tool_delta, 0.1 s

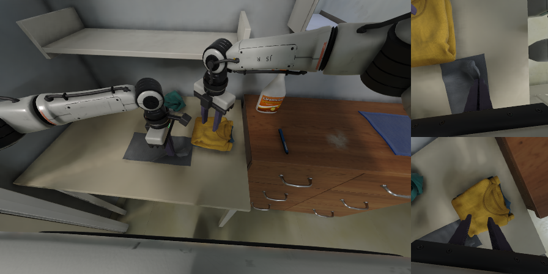R 18 394 379, -5 99 10, 75 10 -65, 45. L -134 455 288, 0 100 0, -10 0 -99, 2. Base. Head 3 52. Camera 1310, 0 78 62, 100 0 0

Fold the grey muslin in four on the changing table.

R500500500 L498489497500500500503 E500500
